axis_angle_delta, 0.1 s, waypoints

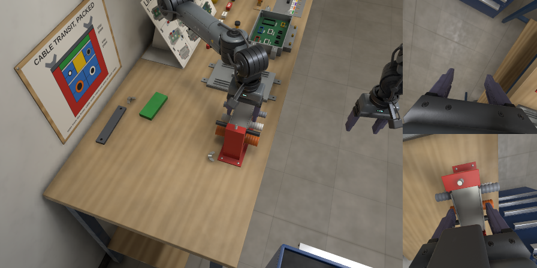R 284 -224 141, 0 0 -100, 74 67 0, 70. L 489 81 120, 0 0 -100, -58 -81 0, 70. Base. Camera 767 -626 894, -51 27 -81, 47 88 0

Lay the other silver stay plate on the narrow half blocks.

right position: 0.0 0.0 0.4; rotation: 0.66 -0.75 0.01 0.5
left position: 0.0 -0.1 0.1
base: 0.0 0.0 0.0
